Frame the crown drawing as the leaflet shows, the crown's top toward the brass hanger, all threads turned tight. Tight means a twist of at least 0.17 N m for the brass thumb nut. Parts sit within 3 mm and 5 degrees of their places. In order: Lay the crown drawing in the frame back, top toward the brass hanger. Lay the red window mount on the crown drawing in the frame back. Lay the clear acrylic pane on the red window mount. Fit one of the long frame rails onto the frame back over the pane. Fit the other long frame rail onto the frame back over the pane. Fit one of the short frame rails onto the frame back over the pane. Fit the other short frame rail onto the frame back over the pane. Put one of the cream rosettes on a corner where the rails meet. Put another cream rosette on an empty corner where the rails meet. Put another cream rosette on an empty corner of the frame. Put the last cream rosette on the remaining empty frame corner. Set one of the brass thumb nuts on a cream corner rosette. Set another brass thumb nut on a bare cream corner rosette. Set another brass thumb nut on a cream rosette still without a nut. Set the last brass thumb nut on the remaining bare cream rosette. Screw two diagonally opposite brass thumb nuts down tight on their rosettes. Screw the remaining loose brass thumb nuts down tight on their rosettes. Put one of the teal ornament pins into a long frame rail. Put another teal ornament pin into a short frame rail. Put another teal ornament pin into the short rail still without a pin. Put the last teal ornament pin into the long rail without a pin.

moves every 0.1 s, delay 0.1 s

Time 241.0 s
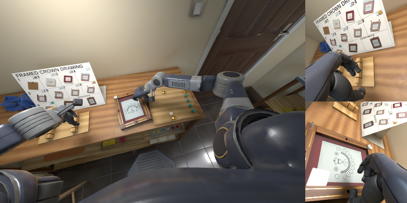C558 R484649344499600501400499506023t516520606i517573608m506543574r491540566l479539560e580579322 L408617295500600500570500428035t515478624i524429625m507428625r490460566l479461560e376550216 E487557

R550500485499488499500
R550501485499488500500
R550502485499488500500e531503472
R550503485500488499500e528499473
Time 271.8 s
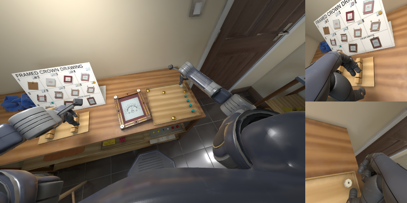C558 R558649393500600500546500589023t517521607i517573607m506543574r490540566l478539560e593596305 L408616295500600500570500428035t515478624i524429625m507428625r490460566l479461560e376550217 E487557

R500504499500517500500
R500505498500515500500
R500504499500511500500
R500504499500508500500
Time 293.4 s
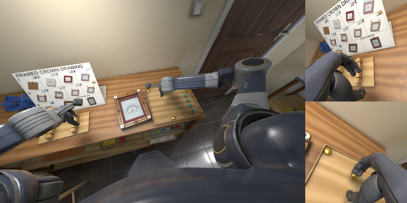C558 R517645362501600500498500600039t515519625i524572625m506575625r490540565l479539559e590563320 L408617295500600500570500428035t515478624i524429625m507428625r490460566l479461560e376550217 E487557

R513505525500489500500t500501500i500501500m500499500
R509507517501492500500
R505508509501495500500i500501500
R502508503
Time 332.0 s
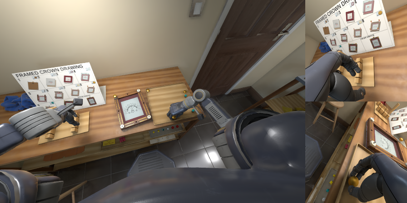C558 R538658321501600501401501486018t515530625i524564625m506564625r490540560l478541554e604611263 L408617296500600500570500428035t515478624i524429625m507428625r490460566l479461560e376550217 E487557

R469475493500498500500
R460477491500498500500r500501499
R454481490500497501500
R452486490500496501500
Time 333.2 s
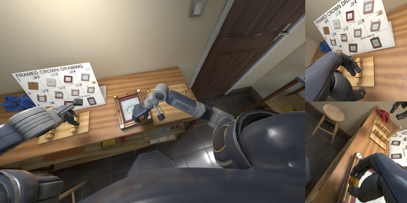C558 R483644309501600500404501473018t515531625i524564625m506564625r490541558l478541553e578612299 L408617296500600500570500428035t515478624i524429625m507428625r490460566l479461560e376550217 E487557

R455501491501497501500e462494521
R460501492501498501500e465494517
R468501493500498501500e471494512
R475500494500498501500
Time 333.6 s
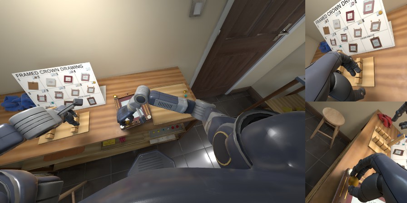C558 R463644304501600500405501468018t515531625i524564625m506564625r490541558l478541553e562610309 L408617295500600500570500428035t515478624i524429625m507428625r490460566l479461560e377550217 E487557

R484500496
R490500498
hold
hold
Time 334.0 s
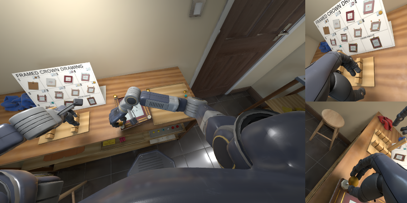C558 R455645302500600500406500466018t515531625i524564625m506564625r490541558l478541553e554608311 L408617295500600500570500428035t515478624i524429625m507428625r490460566l479461560e377550217 E487557

hold
R501500499
R501501499
R501506499
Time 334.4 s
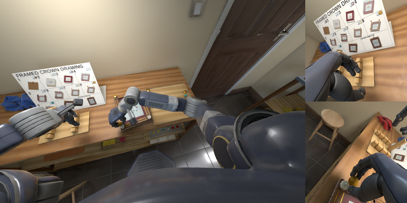C558 R454645302500600500406500466018t515531625i524564625m506564625r490541558l478541553e554608311 L408617295500600500570500428035t515478624i524429625m507428625r490460566l479461560e377550217 E487557

R502512500
R502513500
R501511499
R501508499501499500500
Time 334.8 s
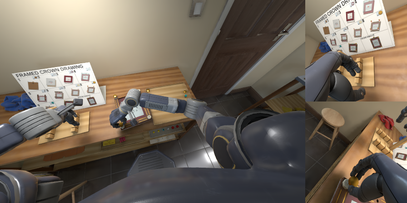C558 R455649302500600500406500466018t515531625i524564625m506564625r490541558l478541553e554610309 L408617295500600500570500428035t515478624i524429625m507428625r490460566l479461560e377550217 E487557

R501506499
hold
hold
hold
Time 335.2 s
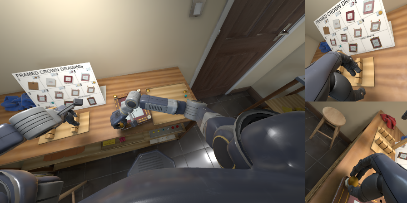C558 R455652302500600501406501465018t515530625i524563625m506564625r490541558l478541553e554611308 L408617295500600500570500428035t515478624i524429625m507428625r490460566l479461560e377550217 E487557

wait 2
Rt501508497i499496499m500496498r500501499l501500499
R501500500500504500500t501509497
R501501499500522500500r500501498l500500498
R501500499500542500500t500509498
R501499499500552501500
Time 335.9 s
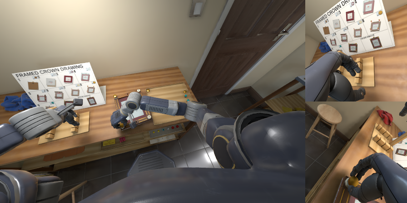C558 R455653302501600500402501479018t516530624i524563625m507563625r490542557l479541552e556613306 L408617295500600500570500428035t515478624i524429625m507428625r490460566l479461560e377550217 E487557

R500499500500555501500
R500499500500556500500e478519471
R500499500501557500500
R500499501501557500500e460501494
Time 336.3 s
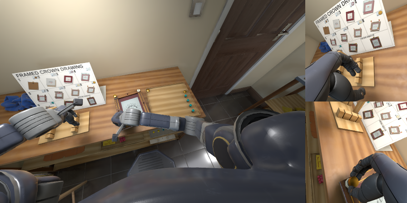C558 R454652302500600499417501555018t514530625i524563625m507563625r490542556l478541551e552623292 L408617296500600500570500428035t515478624i524429625m507428625r490460566l479461560e376550217 E487557

R501499501501554500500
R501498500501535500500t503510497i499498499
R501498500501514500500
hold
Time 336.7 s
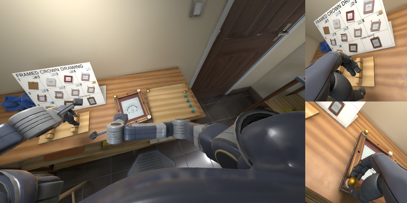C558 R455652302499600500473500596018t514530625i524562625m507563625r490542556l478541551e537623289 L408617296500600500570500428035t515478624i524429625m507428625r490460566l479461560e377550217 E487557

hold
Rt502508498i500498500m499497499
Rt500503500i500499500m500499500
Rt499499500i500501500m500501500
Rt500498500i500502500m501502500
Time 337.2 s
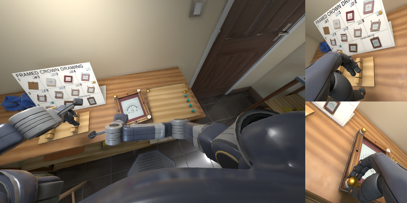C558 R455652302499600500476500597018t515530624i524563625m506563625r490542556l478541551e536623289 L408617296500600500569500428035t515478624i524429625m507428625r490460566l479461560e377550217 E487557

Rt500497500i500504500m500504500
Rt500497500i500505500m500505500
R501500499t500495499i500506500m500506500r500499504l500499503
hold
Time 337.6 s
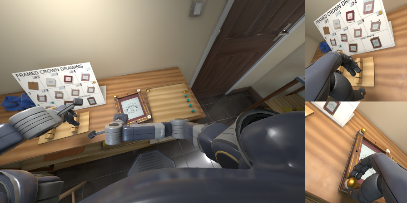C558 R455652303499600500476500597025t515526625i524566625m507566625r490542556l478541551e536622289 L408617296500600500570500428035t515478624i524429625m507428625r490460566l479461560e377550217 E487557

Rr500497505l501498506
Rt501499500r500499505
Ri500501500m500501500r500499505l500500503
R501496499r500501503l500500502
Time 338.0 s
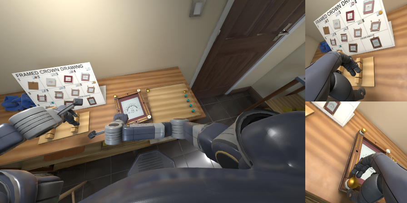C558 R454652303500600500476500597034t515522624i524571625m507571625r490540562l479539557e536622289 L408617296500600500570500428035t515478624i524429625m507428625r490460566l479461560e377550217 E487557

R501491499r500500502l500500502
R501486500
R502485500t500499500i500501500m500502500r500500501
R509489504500499500500e505498505
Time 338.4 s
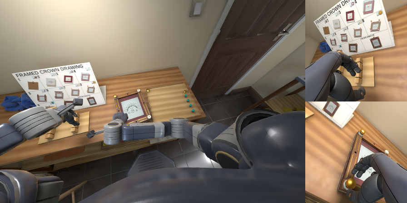C558 R454649303500600500476500597035t515522624i524571625m507571625r490540565l478539559e535622290 L408617296500600500570500428035t515478624i524429625m507428625r490460566l479461560e377550217 E487557

R517494510500497500500i500501500
R529497518500496500500
R539497523500494500500
R544497526500493500500
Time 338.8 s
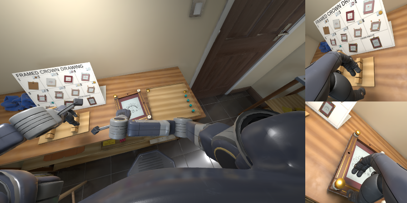C558 R461646307500600500472500596037t515521624i524572625m507573625r490540566l478539559e542623290 L408617296500600500570500428035t515478624i524429625m507428625r490460566l479461560e377550217 E487557

R545497527500493500500e538511473
R545497528500493499500
R545498529500493499500
R546499529501493500500
